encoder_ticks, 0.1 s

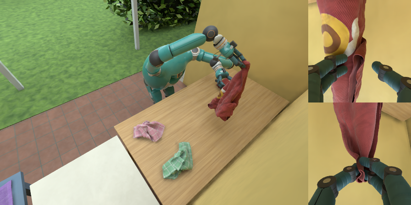R joints 171 60 -94 72 -72 63 112, 625 -60 1332, 76 42 -50, -50 87 -2, 0, tips 0 -4 146, 12 7 148, -12 4 147. L joints 103 56 -41 127 -153 75 153, 597 21 1110, 90 -42 -13, 42 91 0, 42, tips 0 30 145, 12 -29 147, -12 -29 147. Torso joints 337. Base. Camera 853 -808 1763, -51 40 -76, 60 80 2
3989,2736,974,2862,1233,2761,3326,0,0,-4,146,12,7,148,-12,4,147,3215,2688,1581,3491,312,2896,3794,42,0,30,145,12,-29,147,-12,-29,147,337,0,0,2048

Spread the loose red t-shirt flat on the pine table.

3990,2736,974,2862,1233,2760,3326,0,0,29,123,12,-22,132,-12,-21,132,3213,2674,1576,3463,302,2878,3784,42,0,30,145,12,-29,147,-12,-29,147,337,0,0,2048
